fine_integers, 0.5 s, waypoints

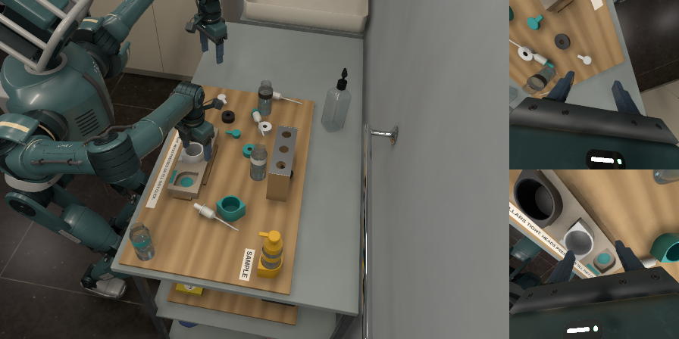R 399 7 100, 1 1 -100, 89 -45 1, 74. L 369 332 205, 0 0 -100, -76 65 0, 70. Base. Camera 681 -761 1004, -9 63 -78, 98 18 3
39939,669,10013,26754,16430,205,7428,36937,33230,20484,-13200,28467,-58,7028,0,0,0

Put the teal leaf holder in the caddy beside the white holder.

52914,-13500,10170,30486,7538,85,7428,36962,33204,20481,-13201,28468,-47,7028,1,-22,-1
